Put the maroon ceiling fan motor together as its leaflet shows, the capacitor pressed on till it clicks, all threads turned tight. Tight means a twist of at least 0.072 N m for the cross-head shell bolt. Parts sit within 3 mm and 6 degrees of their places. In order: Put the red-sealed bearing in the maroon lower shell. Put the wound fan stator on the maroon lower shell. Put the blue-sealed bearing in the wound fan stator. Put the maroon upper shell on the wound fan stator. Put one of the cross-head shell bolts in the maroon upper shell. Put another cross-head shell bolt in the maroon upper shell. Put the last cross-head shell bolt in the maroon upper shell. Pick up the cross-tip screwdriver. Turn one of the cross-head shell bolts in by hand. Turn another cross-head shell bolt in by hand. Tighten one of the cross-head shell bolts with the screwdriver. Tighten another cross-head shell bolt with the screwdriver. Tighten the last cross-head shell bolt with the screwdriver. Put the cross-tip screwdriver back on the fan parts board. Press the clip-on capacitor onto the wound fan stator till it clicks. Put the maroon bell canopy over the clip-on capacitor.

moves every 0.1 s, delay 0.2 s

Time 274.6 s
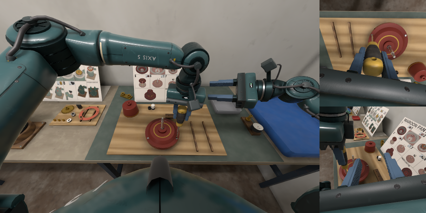C545 R546560329412528539530469590050e631557244 L520580312499600499400499503032e446516304 E500545

L501500499500445500500
L501500500500445500500
L500500500500445500500
L500499500500445500500
L501500500501445501500e505486494
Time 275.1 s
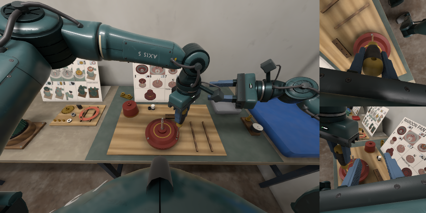C545 R546560329412528539530469590050e631557244 L520581312499600498447498415032e447511303 E500545

L501500500501445501500
L501500500500445500500
L500499501500445500500
L500499501500445500500e506485492
L501500500500445500500
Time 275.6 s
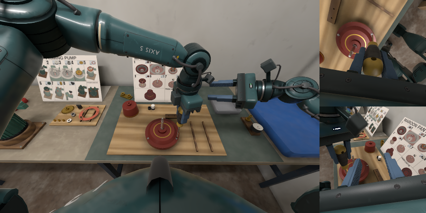C545 R546560329412528539530469590050e631557244 L520581312499600499546499411032e450504300 E500545

L500500500501445500500
L500499501501445500500
L500499501500445500500
L500500500500445501500
L500500500500445500500
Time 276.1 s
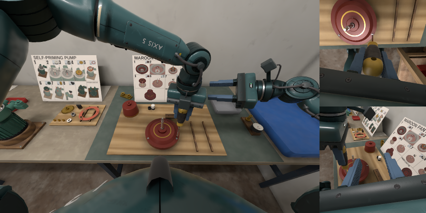C545 R546560329412528539530469590050e631557244 L521581313499600499600501494032e453496295 E500545

L500499501500445500500e511484487
L499500501500448500500
L499505500500460500500
L499509500500475500500e506500498
L500507500500488500500e502504502
